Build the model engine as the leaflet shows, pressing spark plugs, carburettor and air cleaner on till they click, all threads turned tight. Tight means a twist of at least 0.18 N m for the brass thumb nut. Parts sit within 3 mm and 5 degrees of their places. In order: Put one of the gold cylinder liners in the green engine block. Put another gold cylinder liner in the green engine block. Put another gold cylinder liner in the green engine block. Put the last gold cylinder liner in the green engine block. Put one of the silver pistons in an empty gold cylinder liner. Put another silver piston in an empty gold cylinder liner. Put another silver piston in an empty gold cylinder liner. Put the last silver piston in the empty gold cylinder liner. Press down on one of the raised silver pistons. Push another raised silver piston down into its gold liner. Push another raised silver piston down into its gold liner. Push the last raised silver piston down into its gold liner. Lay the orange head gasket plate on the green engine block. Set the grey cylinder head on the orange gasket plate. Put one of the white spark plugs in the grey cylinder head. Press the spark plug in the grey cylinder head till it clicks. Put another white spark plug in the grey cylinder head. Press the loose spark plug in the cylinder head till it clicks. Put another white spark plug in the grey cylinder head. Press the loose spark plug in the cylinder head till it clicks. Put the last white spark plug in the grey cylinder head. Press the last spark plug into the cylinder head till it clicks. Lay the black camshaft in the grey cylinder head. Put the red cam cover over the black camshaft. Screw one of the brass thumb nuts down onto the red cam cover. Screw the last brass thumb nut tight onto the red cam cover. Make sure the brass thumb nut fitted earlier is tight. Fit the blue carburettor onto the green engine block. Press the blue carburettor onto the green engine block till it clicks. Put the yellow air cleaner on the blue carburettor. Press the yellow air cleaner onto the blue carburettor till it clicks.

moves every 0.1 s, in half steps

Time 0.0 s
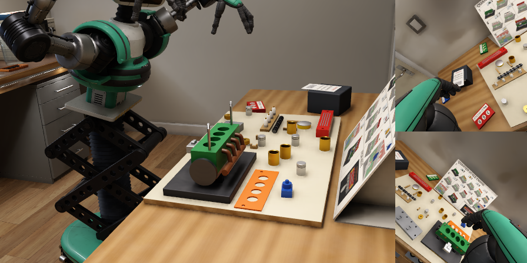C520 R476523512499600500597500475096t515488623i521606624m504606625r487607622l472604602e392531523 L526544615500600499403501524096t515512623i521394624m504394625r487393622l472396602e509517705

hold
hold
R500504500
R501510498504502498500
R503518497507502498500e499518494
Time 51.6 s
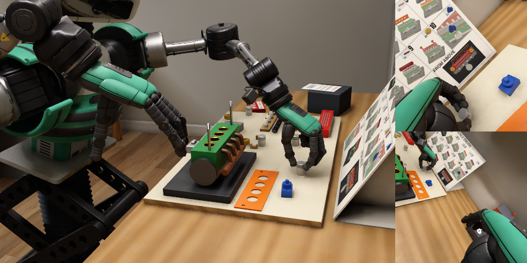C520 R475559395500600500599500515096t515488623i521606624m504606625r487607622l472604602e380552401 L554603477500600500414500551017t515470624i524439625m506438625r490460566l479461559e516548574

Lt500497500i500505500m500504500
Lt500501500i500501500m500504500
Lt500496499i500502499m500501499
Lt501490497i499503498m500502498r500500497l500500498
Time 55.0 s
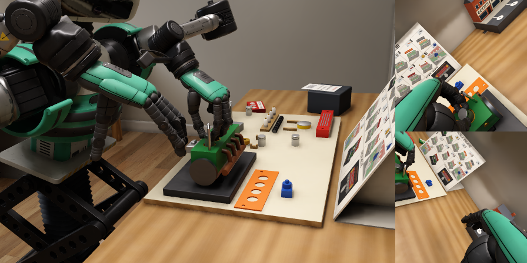C520 R475559395500600500599500515096t515488623i521606624m504606625r487607622l472604602e380552401 L502580468500600500414500550013t515469624i523441625m506440625r490457556l478458551e512531561

L500500500500500500500
hold
hold
hold
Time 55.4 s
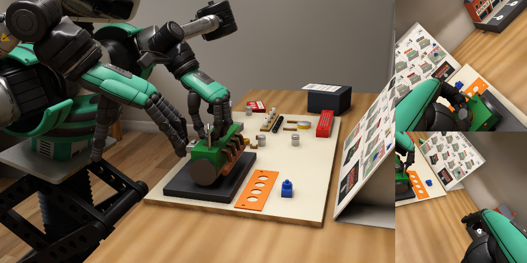C520 R475559395500600500599500515096t515488623i521606624m504606625r487607622l472604602e380552401 L502580467500600500414500550013t515469624i523441625m506440625r490457556l478458551e512532561

hold
hold
Lt501485495
Lt502476491i498511496m499511495r500500501
Lt503470487i498514494m499514493
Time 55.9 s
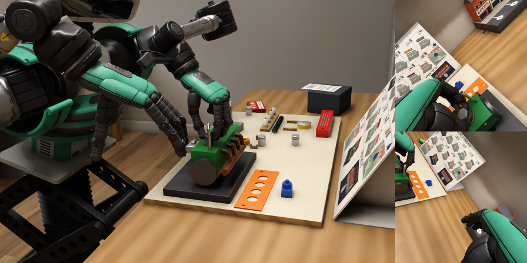C520 R475559395500600500599500515096t515488623i521606624m504606625r487607622l472604602e380552401 L502580467500600500414500550012t516468624i523441625m506440625r490457556l478458551e512532561

hold
L500502500i497515494
L500506500m500515493r500500499
L499510502
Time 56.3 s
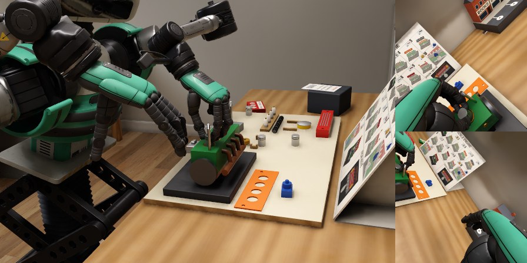C520 R475559395500600500599500515096t515488623i521606624m504606625r487607622l472604602e380552401 L502580467500600499414501550011t516467624i523442625m506440625r490457556l478458551e512532561

L500512503
L502516501
L502518501
L500518503
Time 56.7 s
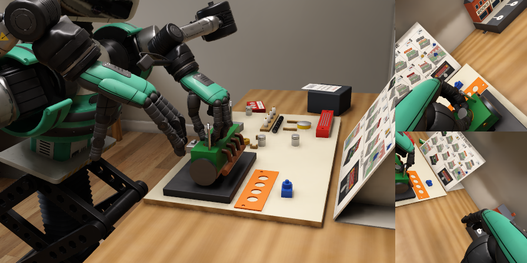C520 R475559395500600500599500515096t515488623i521606624m504606625r487607622l472604602e380551401 L502581467500600499414501550011t516467624i523441625m507440625r490457556l478458551e512532561

L500516503
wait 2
L502508501t501481494i499510497m499510496
L502500501t500495499i500502499m500503499
Lt500501500i500499500m500499500
